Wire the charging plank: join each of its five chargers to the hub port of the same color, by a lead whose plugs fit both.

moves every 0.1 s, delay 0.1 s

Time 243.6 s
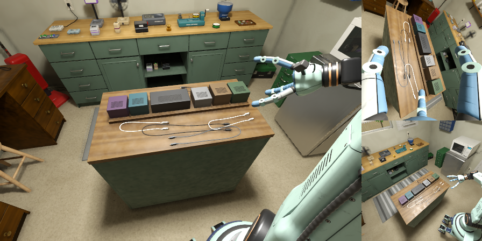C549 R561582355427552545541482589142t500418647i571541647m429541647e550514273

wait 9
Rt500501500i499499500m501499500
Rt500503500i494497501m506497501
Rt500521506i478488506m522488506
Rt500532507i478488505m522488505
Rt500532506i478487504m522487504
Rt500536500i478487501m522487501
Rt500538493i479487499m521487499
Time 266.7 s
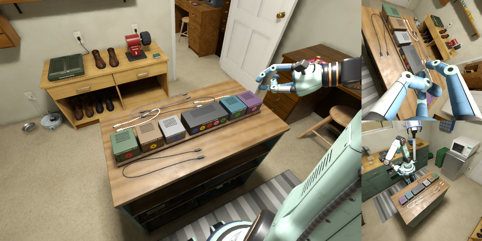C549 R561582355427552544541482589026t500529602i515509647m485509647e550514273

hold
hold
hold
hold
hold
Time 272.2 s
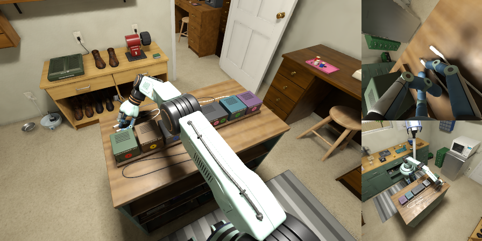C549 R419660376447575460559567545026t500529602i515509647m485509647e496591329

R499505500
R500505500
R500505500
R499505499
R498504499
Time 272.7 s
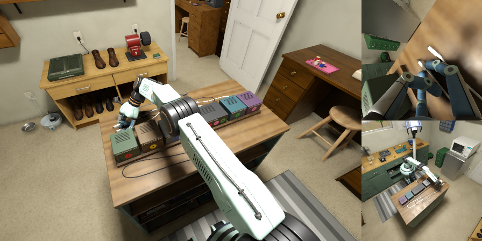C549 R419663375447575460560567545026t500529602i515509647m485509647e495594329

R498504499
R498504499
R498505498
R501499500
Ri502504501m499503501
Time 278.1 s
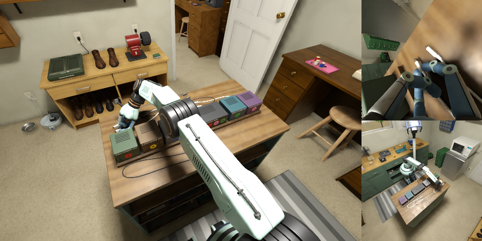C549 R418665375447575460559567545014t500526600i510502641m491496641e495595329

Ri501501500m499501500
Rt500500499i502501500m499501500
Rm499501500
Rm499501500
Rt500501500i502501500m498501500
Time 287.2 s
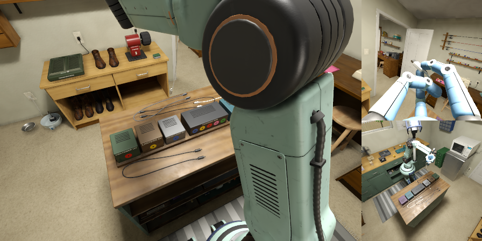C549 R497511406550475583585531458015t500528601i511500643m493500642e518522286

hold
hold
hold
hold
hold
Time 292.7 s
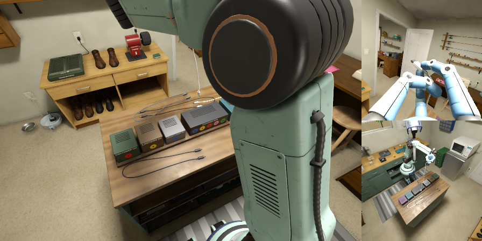C549 R497512406550475583585531458015t500528601i511500643m493500642e518522286

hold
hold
R502500500
R511500498
R521500497501501500500
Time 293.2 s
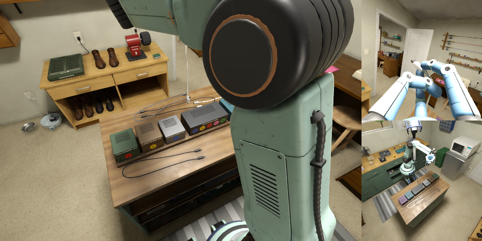C549 R498512406550475583585531458015t500528601i511500643m493500642e518522286

R527500497
R527501497
R527500497
R527500496
R535501496
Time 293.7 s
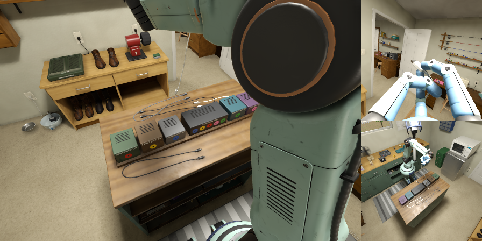C549 R511512405551474582585531457015t500528601i511500643m493500642e525518281

R544501495
R550501494499500501500
R552501493
R553501493
R553501493
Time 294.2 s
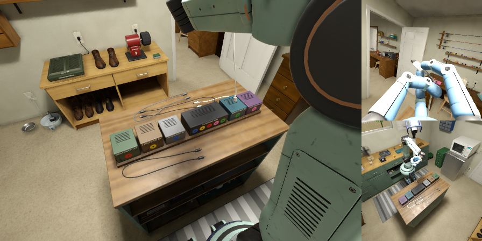C549 R535512402550474582585531458015t500528601i511500643m493500642e534514271

R554501493
R553502494
R553502494
R553501493
R553501493
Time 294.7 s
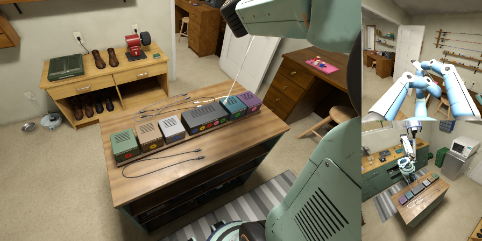C549 R564513399550474583585531458015t500528601i511500643m493500642e538512263

R550502494500501501500
R542501495
R531501496
R526504496
R526508496
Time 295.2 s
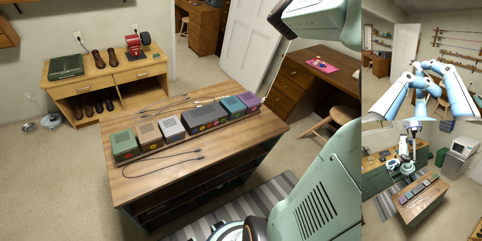C549 R588514396551474582585531457015t500528601i511500643m493500642e539511262

R526513497
R525518497
R517523498
R508529499
R503532499
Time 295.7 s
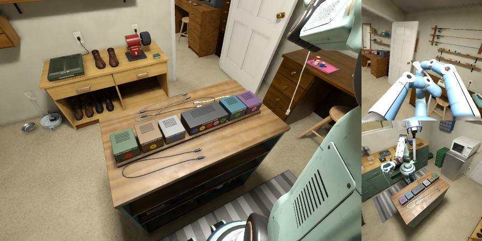C549 R601522394551475582585531457015t500528601i511500643m493500642e540512266

R500532499
R500529500
R500524500
R500519500
R500515500
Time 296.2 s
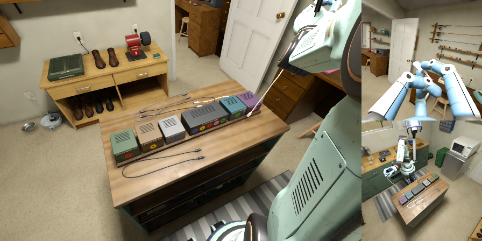C549 R602538394551475582585531457015t500528601i511500643m493500642e542513272

R500512500
R500511500
R500510500
R500509500
R500510500
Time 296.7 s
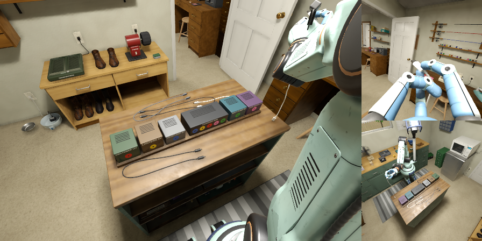C549 R602545394551474582585531457015t500528601i511500643m493500642e543514276

R500510500
R500511500
R500510500
R500510500
R499511500
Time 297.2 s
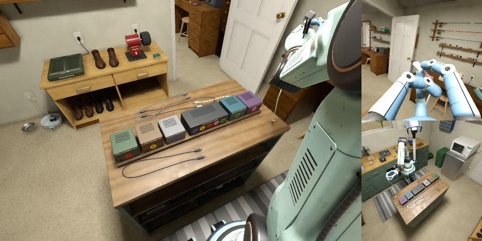C549 R602551394551474582585531457015t500528601i511500643m493500642e544515279

R496512498
R493514496
R488518495
R484524494
R482530494
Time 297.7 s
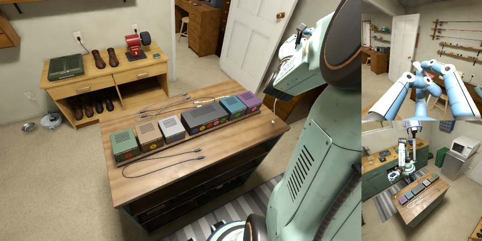C549 R599558393551475582585531457015t500528601i511500643m493500642e545516282

R483533493
R489521496
hold
hold
hold
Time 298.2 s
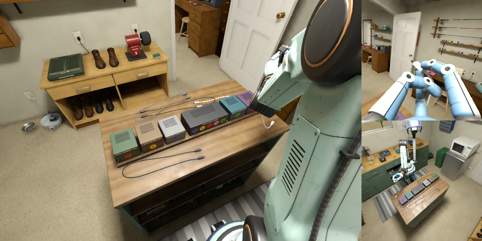C549 R592570390551475582585532457015t500528601i511500643m493500642e544519288

R500500500
hold
R495509499497500498500
R487526496492499496500
R481537495488499494500
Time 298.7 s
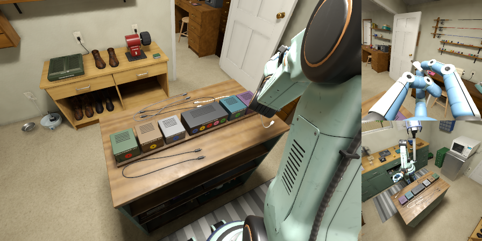C549 R591572390551475583585530457015t500528601i511500643m493500642e544519288

R479539495487500494500
R479540494486500494500
R479540493486500494500
R478540493486500494500
R478539494487499494500
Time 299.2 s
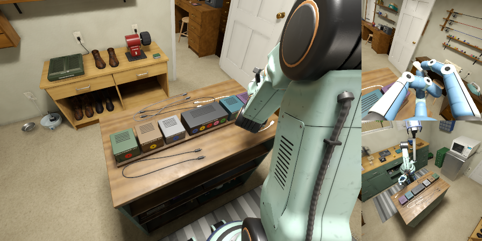C549 R580594387549491587587508452015t500528601i511500643m493500642e542523295

R484531496490499495500
R493514498495500498500
hold
hold
hold
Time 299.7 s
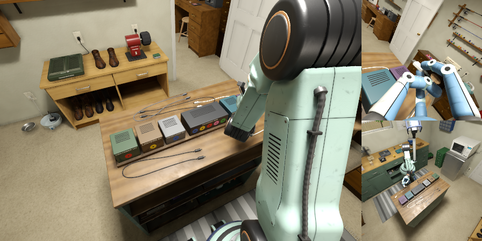C549 R573607385548500588588496452015t500528601i511500643m493500642e539526301

hold
B500499500
B500497500
B501493500
B501489500
B501486500
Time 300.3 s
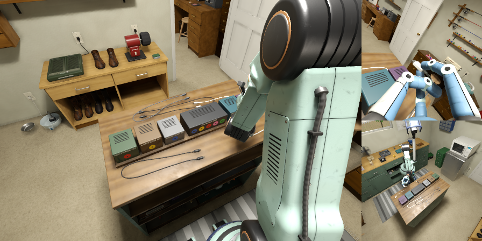C549 R574606385548500588588496452015t500528601i511500643m493500642e539526300

B501482499
B501479499
B502476499
B502473500
B502471500
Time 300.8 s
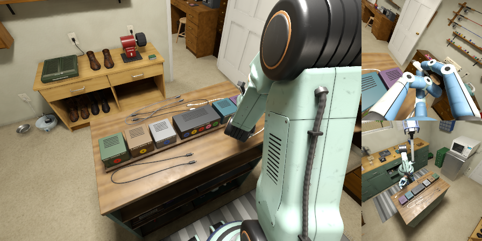C549 R574606385548500588588496452015t500528601i511500643m493500642e538526300

B502469499
B502467499
B502465499
B503463499
B503462499
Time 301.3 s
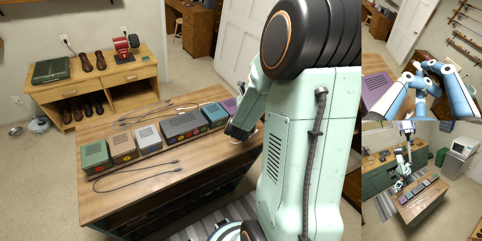C549 R573606385548500588588496452015t500528601i511500643m493500642e537526299

B502462499
B502462499
B503462499
B503463499
B503464500
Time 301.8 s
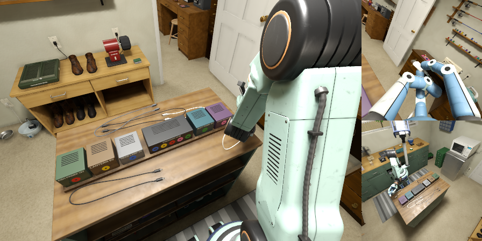C549 R573606385548500588588496452015t500528601i511500643m493500642e537526299

B502464500
B502465499
B502467499
B502470499
B502472499
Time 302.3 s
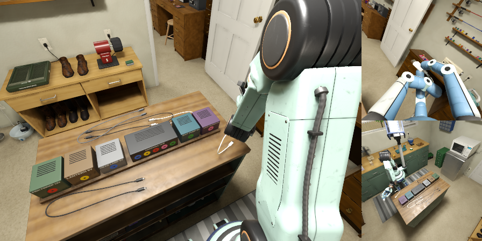C549 R573607385548500588588496452015t500528601i511500643m493500642e537526299

B502474499
B502477500
B501480500
B501483500
B501487500
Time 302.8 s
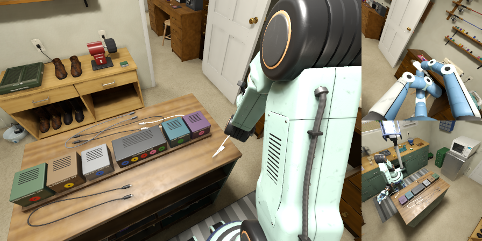C549 R573607385548500588588496452015t500528601i511500643m493500642e538526300

B501491500
B500494499
hold
hold
hold
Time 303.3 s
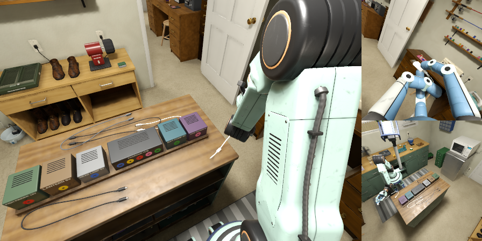C549 R573607385548500588588496452015t500528601i511500643m493500642e538526300

hold
hold
hold
R485506491502506503500
R470512482504513506500
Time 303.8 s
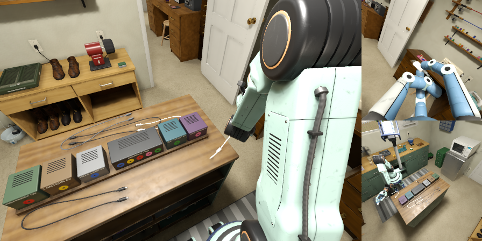C549 R573607385549500587587497451015t500528601i511500643m493500642e538526301

R462515477504514505500
R461516475503512503500
R461517474502511502500
R460517474502510502500
R459517474501507501500
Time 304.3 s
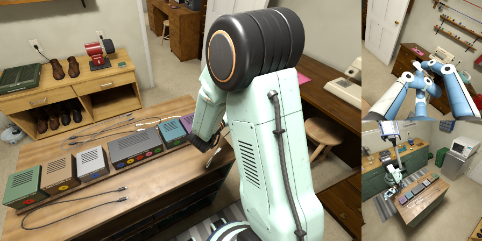C549 R553616371567500574574506433015t500528601i511500643m493500642e521532304

R459517474499504499500
R460517473497500498500
R460517472495496497500
R461517473495494496500
R462518473496495496500
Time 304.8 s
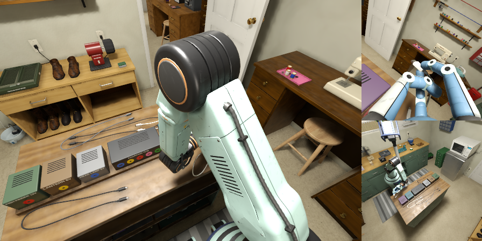C549 R531625356567502574574501433015t500528601i511500643m493500642e502539302

R461518473497494496500
R460517474497493496500
R460517473498494497500
R462517474499494497500
R462517474498491497500
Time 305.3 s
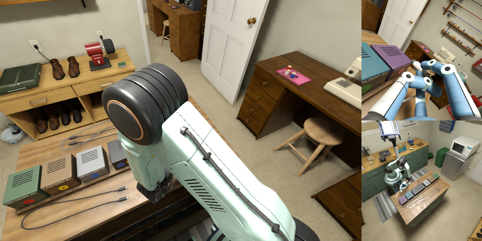C549 R509635341558501581581493442015t500528601i511500643m493500642e483548293

R462517474497487497500
R463517474497486497500
R463518474498487497500
R463520477500491500500
R465522483501497503500
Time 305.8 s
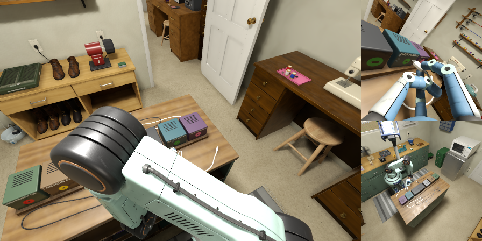C549 R487645327538501592591486462015t500528601i511500643m493500642e468557278

R473524493503505505500
R484522502505511507500
R493513505503508505500
R498504502
hold
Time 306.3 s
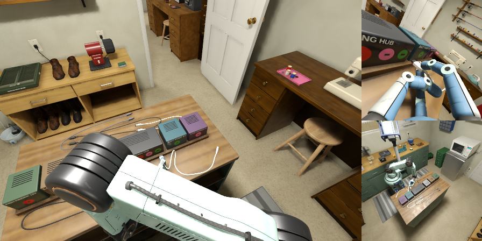C549 R477654325547500588588496453015t500528601i511500643m493500642e461569274

R501500500500500500500
hold
hold
R498500501
R497500503500500501500
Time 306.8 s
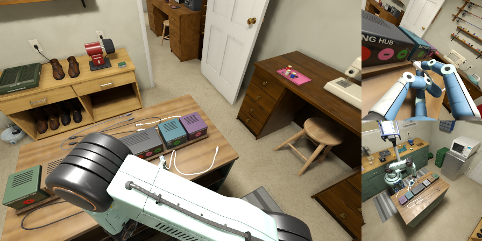C549 R477655325547500588588496453015t500528601i511500643m493500642e460570274

R496500504
R496501504500499501500
R496501504501499501500
R497501504
R497501505500500501500
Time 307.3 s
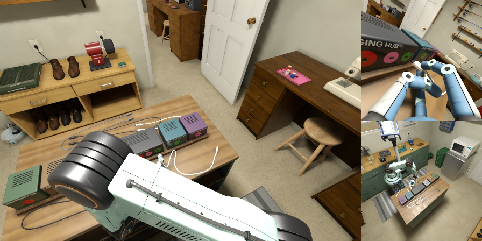C549 R475655327546500589589498454015t500528601i511500643m493500642e460570275

R496500504500499501500
R496500504500499501500
R496501504
R497501504500500501500
R498501504
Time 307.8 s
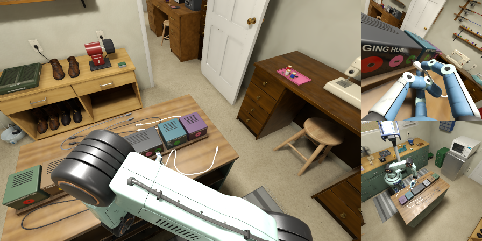C549 R473655329546501589589499454015t500528601i511500643m493500642e461570277

R500502505
R501503505
R502502503
R502501502
R501501502
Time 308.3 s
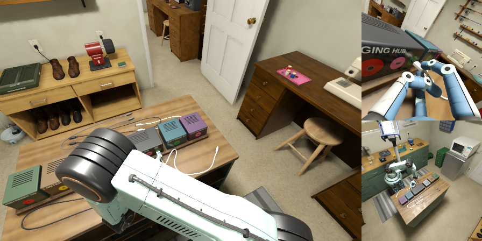C549 R473656331546501589589500454015t500528601i511500643m493500642e461571278

R501501502
R501501501
R501501502
R501501502
R500500500
